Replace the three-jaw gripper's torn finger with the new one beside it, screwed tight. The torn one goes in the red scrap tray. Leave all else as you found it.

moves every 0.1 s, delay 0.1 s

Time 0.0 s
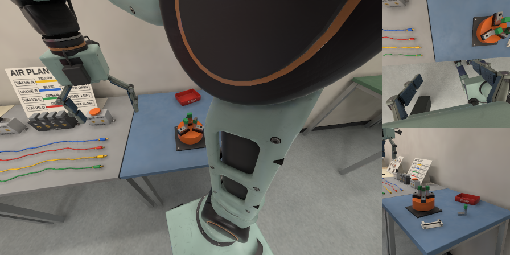C548 R437570319500600500595500532138e509504269

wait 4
R511504505500497500460
R523508510500494500460
R534512514500492500460
R541515517500490500460
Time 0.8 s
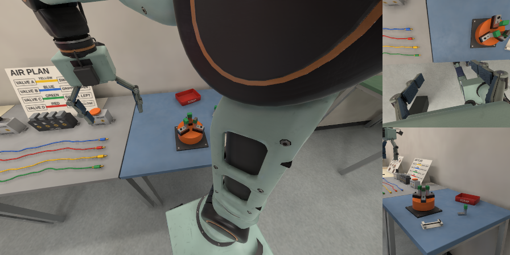C548 R442572321500600500593500536127e512503268

R545517519500489500460
R546516519500489500460
R545516519501489499460
R546516519501489499460e516500496
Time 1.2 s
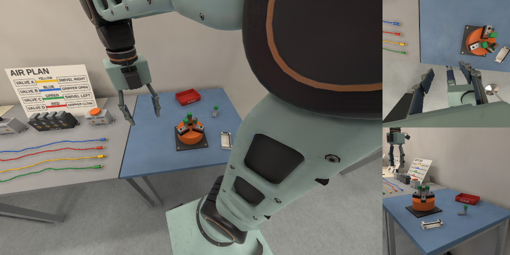C548 R464580330500600499585501553063e522503264

R545516519500489499460
R544516519500489500474
R545517519501489499500
R545517519501488499500
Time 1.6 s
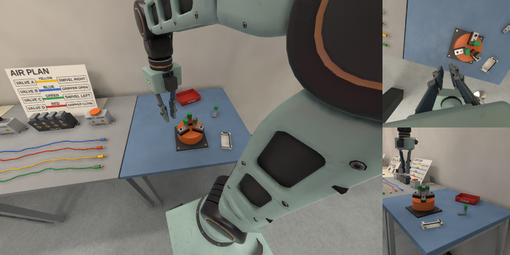C548 R484588338499600499575501567015e527503263

R544516519500489499500
R544517519500489499500
R540518517501490499500
R535520515501491499500
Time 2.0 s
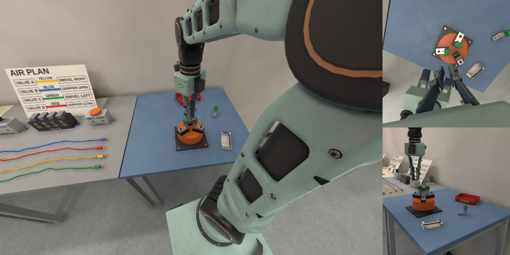C548 R501594345499600499564501577015e526503264

R524520510501494499500
R513519506500497499500
R506517503500498500500
R503514502501499500500
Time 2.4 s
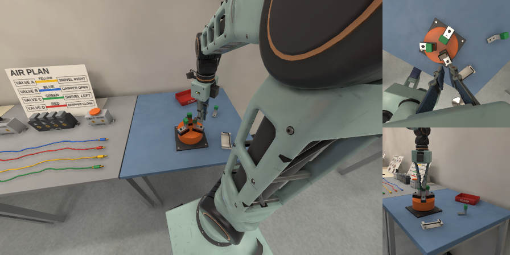C548 R512604350500600499556501583015e522503269

R502507500
R500502500
hold
hold
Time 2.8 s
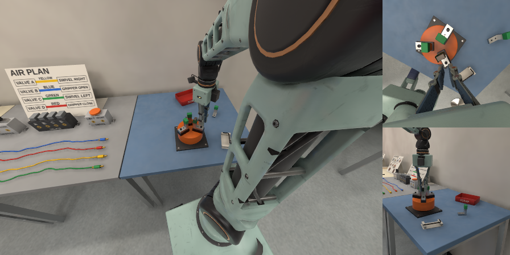C548 R513607350500600500555500583015e522503269

hold
R500502500500504500503
R499505501500509500500
R498508502500513500497
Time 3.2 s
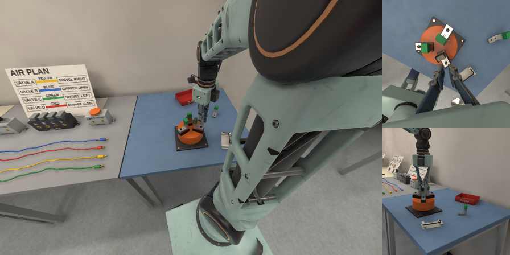C548 R513607350500600500557500582017e522503269

R498509502500517500500
R498509501500518500500
R498510501500517500500
R499511502499514500500
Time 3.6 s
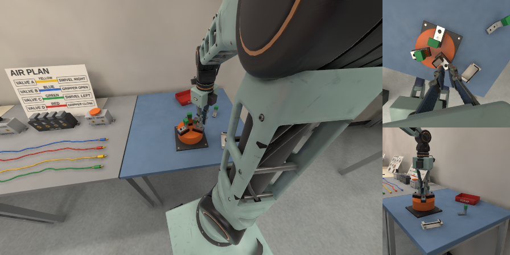C548 R512611351500600500577500564014e519503272

R500512502500510500500
R500508501500506500500
R500502499500498500486
R500500500500477500500
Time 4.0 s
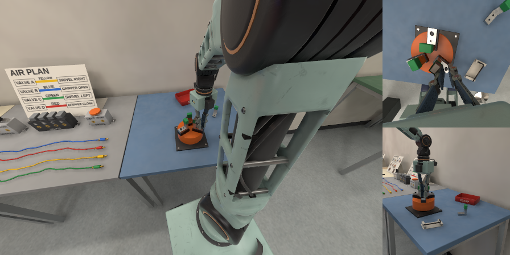C548 R512615351500600499585500553014e517504274

R500500500500456500500
R500500500500447500500
R500500500500446500500
R500500500500445500500
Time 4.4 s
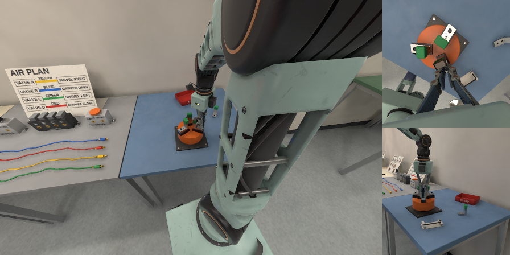C548 R511615351500600499544500590008e517504274

R500500500500449500500
R500500501500468500500
R500500501500493500514
R500500501500522500506
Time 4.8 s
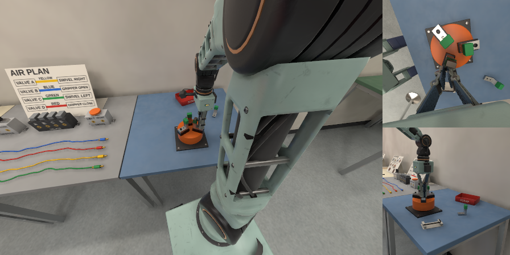C548 R511615351500600499477501597008e517504275

R500500501500544500500
R500501500500554500500
R500500500501555500500
R500500500500554500500
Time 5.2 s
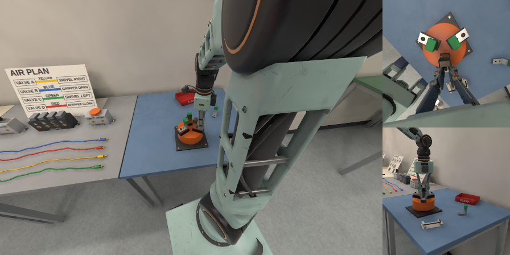C548 R511615351500600499540500592014e517504274

R500500500500551500500
R500500500500532500500
R500500499500507500486
R500500500500478500500
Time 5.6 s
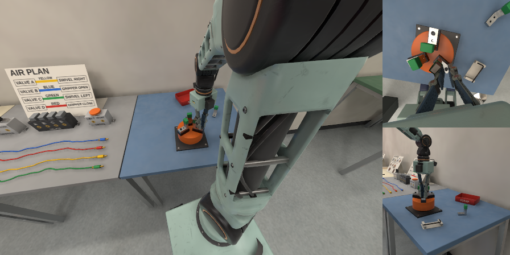C548 R511615351500600500584500554014e517504274

R500500500500456500500
R500500500500446500500
R500500500500445500500
R500500500500446500500
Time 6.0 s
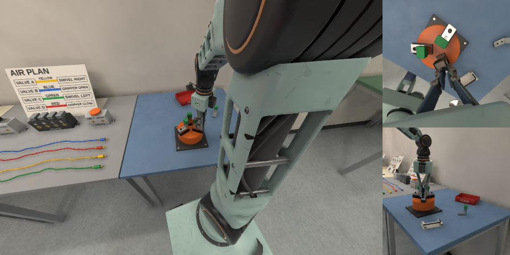C548 R511615351500600500544500590008e517504274

R500500501500450500500
R500500501500469500500
R500500501500494500514
R500500501500522500506
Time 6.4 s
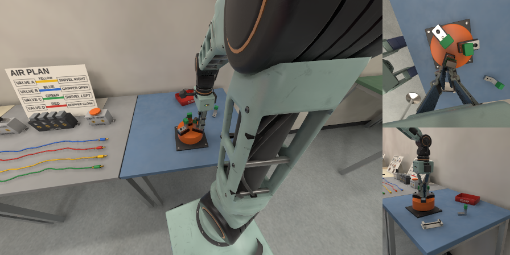C548 R511615351500600499478501597008e518504274

R500501500500544500500
R500500500500553500500
R500500500500555500500
R500500500500555500500e496500499
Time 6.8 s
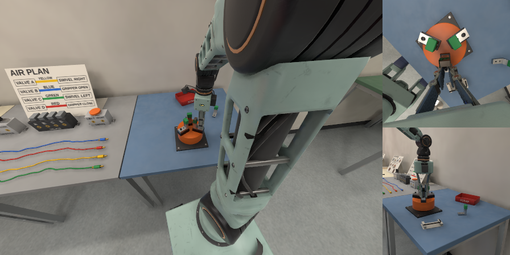C548 R511615351500600500540500592014e517504274

R500500500500551500500
R499500500500531500500
R501500500500508500486
R500500500500479500500
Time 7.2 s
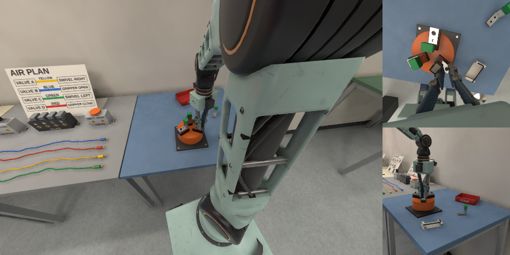C548 R511615351500600500584500554014e516504274

R500500500500456500500
R500500500500447500500
R500500500500445500500
R500500500500445500500
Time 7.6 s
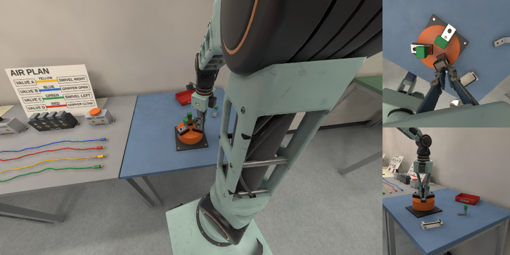C548 R511615351500600500535501594008e517504274

R500500500500448500500
R500500501500469499500
R500500501500492499515
R501500501501521500506
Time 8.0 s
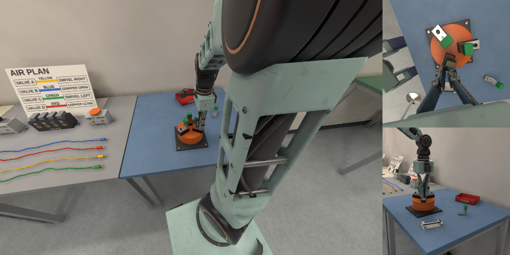C548 R511615351500600499478501598008e517504275

R501500501501544500500
R500501500500554500500
R499501500500554500500
R500500500500554500500
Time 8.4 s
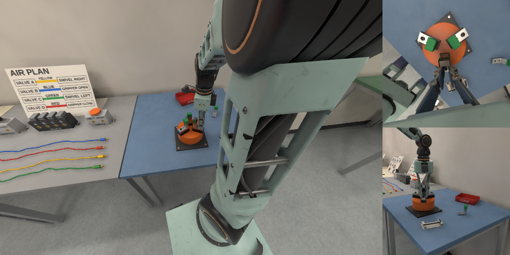C548 R512615351500600500540500592014e517504274

R500499499500552500500
R500500500500531500500
R500500500500507500486
R500500500500479500500
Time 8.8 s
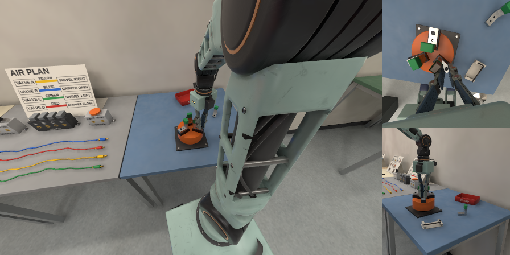C548 R511615351501600499584500554014e517504274

R500500500500456500500
R500500500500447500500
R500500500500445500500
R500500500500444500500
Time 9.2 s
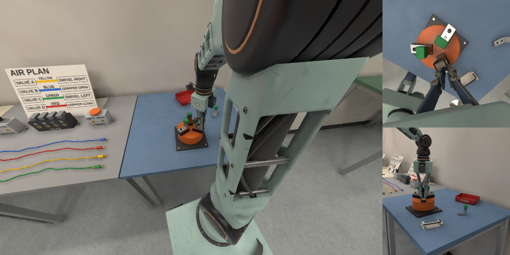C548 R511615351500600500545500589008e517504274

R500500500500449500500
R501500501500469500500
R501500501500493500515
R500500501500521500506
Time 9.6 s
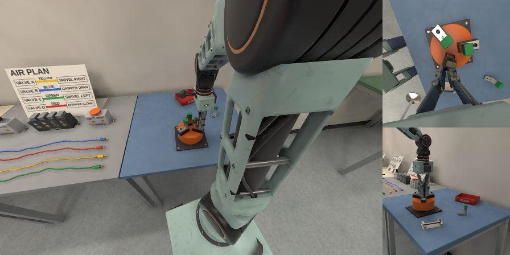C548 R511615351500600500477500597008e518504274

R500501500500544500500
R500501500500554500500
R500500500500554500500
R500500500500554500500
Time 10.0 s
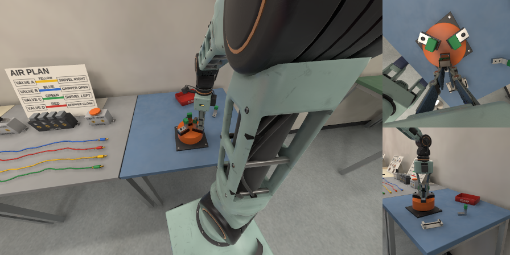C548 R512615351500600500531500595014e517504274

R500500500500551500500
R500500500500532500500
R500500500500512500500
hold
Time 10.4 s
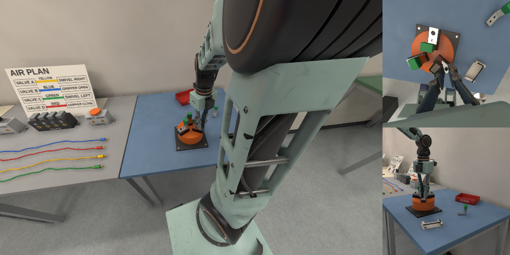C548 R511615351500600500585500553014e517504274

hold
hold
R500500500500496500486
R500500500500477500500
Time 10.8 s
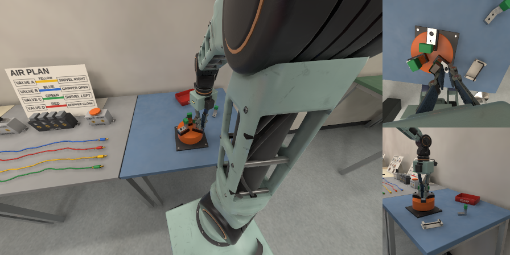C548 R511615351500600500584500554014e517504274

R500500500500456500500
R500500500500447500500
R500500500500445500500
R500500500500445500500
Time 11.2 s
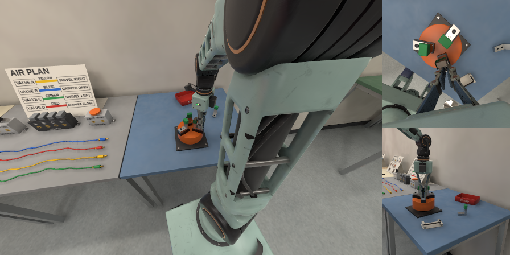C548 R511615351500600500535500594008e518504274

R500500501500449500500
R500500501500470500500
R500500501500494500514
R500500501500521500506
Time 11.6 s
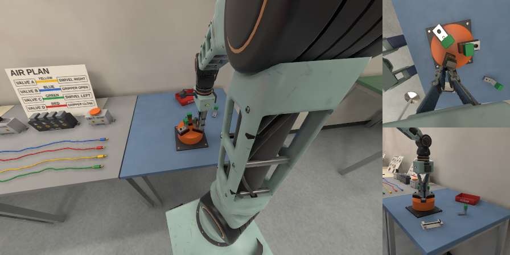C548 R511615351500600499477501597008e518504275

R500500501500544500500
R500501500500554500500
R500500500500555500500
R500500500500555500500
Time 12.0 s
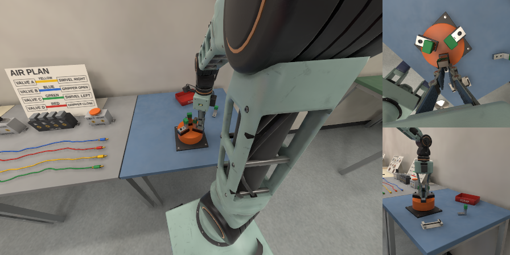C548 R511615351500600499540500592014e518504275

R500500500500551500500
R500500500500532500500
R500500500500507500486
R500500500500478500500
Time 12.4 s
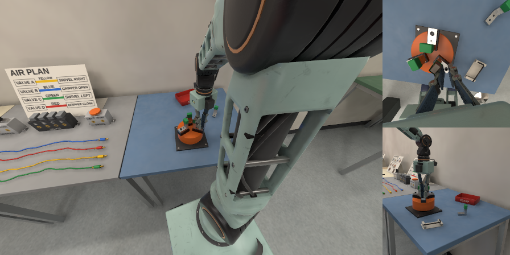C548 R511615351500600499584500554014e517504275

R500500500500456500500
R500500500500447500500
R500500500500446500500
R501500500500446500500
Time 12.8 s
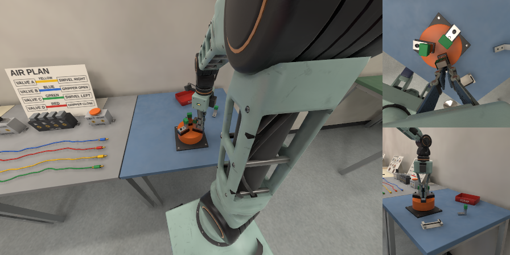C548 R511615351500600499525501597008e518504275

R501500500500449500500
R501500501500469500500
R501500501500492500514
R501500501501522500506
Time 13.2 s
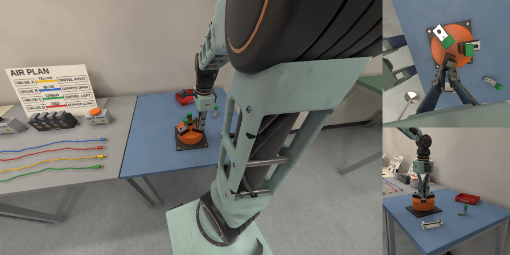C548 R511615351500600499477501597008e518504275

R500500501501545500500
R500501500500553500500
R500500500500555500500
R500500500500555500500
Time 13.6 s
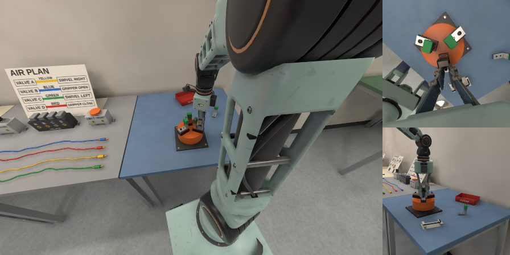C548 R512615351500600500540500592014e518504274

R500500499500552500500
R500500500500531500500
R500500500500507500486
R500500500500479500500
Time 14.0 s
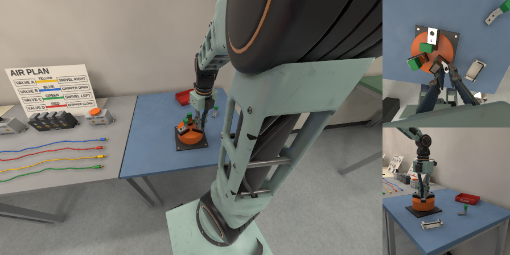C548 R511615351500600500583500555014e518504274

R500500500499456500500
R500500500499447500500
R500501500500446500500
R500501500500445500500
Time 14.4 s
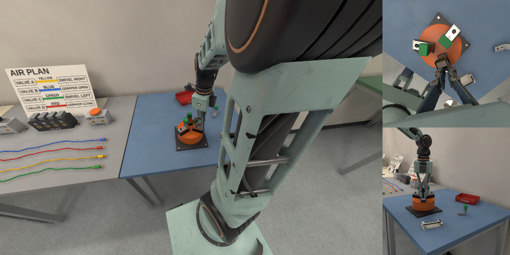C548 R511615351500600499525501597008e518504275

R500501500500449500500
R500501501500468500500
R500501501500493500515
R500501501500522500506
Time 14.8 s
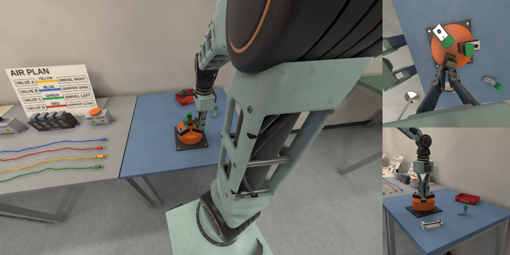C548 R511615351500600499477501597008e518504275

R500501500500544500500
R500501499500553500500
R500500500501554500500
R500500500500555500500
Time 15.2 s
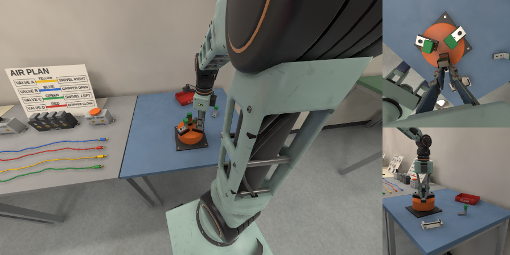C548 R511615351500600500549500587014e518504274

R500500500500552500500
R500500500500531500500
R500500500500507500486
R500500500500478500500
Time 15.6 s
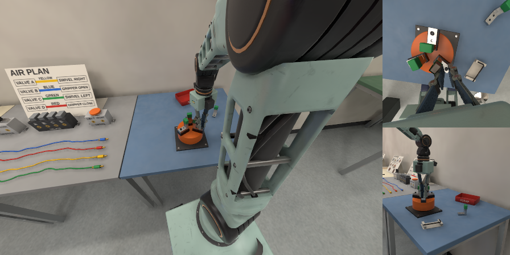C548 R511615351500600500584500555013e518504274

R500500500500456500500
R500500500500447500500
R500500500500446500500
R500500500500445500500
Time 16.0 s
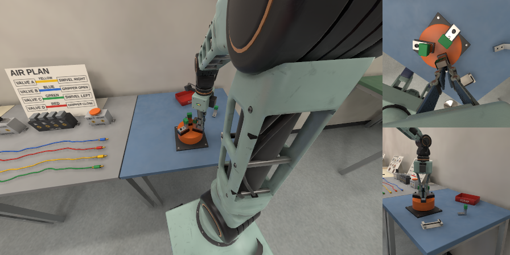C548 R511615351500600500525500597008e518504274

R500500501500449500500
R500500501500468500500
R500500501500492500514
R500500501500521500505
